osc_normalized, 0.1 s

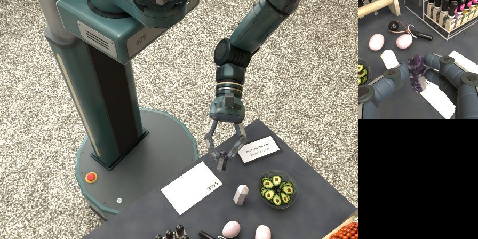R 423 -91 106, 46 -78 -42, -86 -51 0, 13, tips 0 -15 122, 10 12 123, -10 13 123. Camera 568 -427 731, -36 46 -81, 79 62 0

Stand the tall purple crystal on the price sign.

[0.027, 0.129, -0.005, -0.001, 0.001, 0.102, 1.00, 0.000, 0.000, 0.000, 0.000, 0.000, 0.000, 0.000, 0.000, 0.000]
